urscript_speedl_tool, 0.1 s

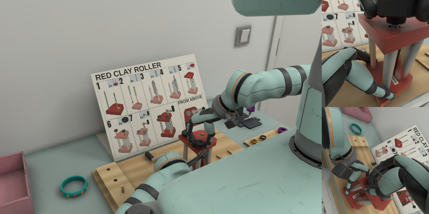R 105 453 630, 1 100 -1, -86 2 51, 22, tips 13 22 104, 18 57 105, 4 57 106. L 88 578 664, 59 74 34, 52 -2 -86, 76, tips 15 6 104, 19 -82 107, 6 -84 107. Base. Camera 614, 0 48 88, 100 0 0

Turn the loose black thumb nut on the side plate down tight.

speedl(in_tool([0.002, 0.004, 0.003, -0.01, 0.04, 2.10]), a=5) # right
rq_move(240) # right
set_thumb([0.002, 0.010, -0.002]) # right
set_index([0.000, 0.000, 0.000]) # right
set_middle([0.000, 0.000, 0.000]) # right
speedl(in_tool([0.000, 0.000, 0.000, 0.00, 0.00, 0.00]), a=5) # left
rq_move(61) # left
set_thumb([0.000, 0.000, 0.000]) # left
set_index([0.000, 0.000, 0.000]) # left
set_middle([0.000, 0.000, 0.000]) # left
set_base([0.000, 0.000, 0.00])
